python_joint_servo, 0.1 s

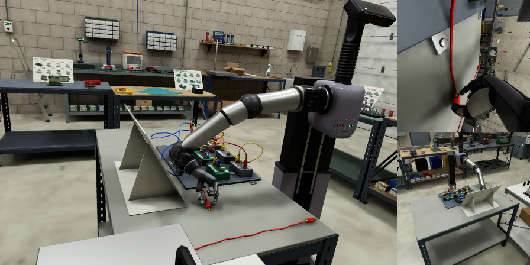R joints 90 68 -21 43 63 -93 157, 303 -568 17, 67 -1 -75, 1 100 0, 12, tips 12 22 104, 13 56 105, 5 37 62, -8 34 55. Torso joints 830. Base. Camera 1104 -745 503, -95 15 -29, 13 99 8
arm.servo_j([1.569, 1.184, -0.365, 0.755, 1.101, -1.621, 2.748])
arm.gripper.move(0.012)
arm.move_thumb(0.012, 0.022, 0.104)
arm.move_index(0.013, 0.056, 0.105)
arm.move_middle(0.005, 0.037, 0.062)
arm.move_ring(-0.008, 0.034, 0.055)
torso.move(0.830)
base.move(0.000, 0.000, 0.000)

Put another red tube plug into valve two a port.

arm.servo_j([1.510, 1.188, -0.316, 0.733, 1.108, -1.621, 2.748])
arm.move_ring(-0.008, 0.034, 0.056)
